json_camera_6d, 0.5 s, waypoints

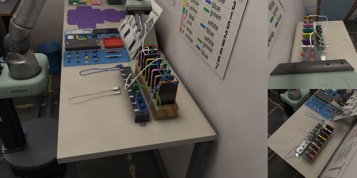R 33 -264 1021, 14 98 -17, -96 9 -25, 11. Base. Camera 621, 4 -81 -59
{"arm": {"position": [0.033, -0.264, 1.021], "rotation": [0.230, -0.194, -0.954, -0.964, 0.093, -0.251], "gripper": 0.011}, "base": [0.000, 0.000, 0.000]}

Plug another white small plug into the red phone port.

{"arm": {"position": [0.059, -0.232, 1.051], "rotation": [0.198, -0.300, -0.933, -0.963, 0.120, -0.243], "gripper": 0.000}, "base": [0.000, 0.000, 0.000]}
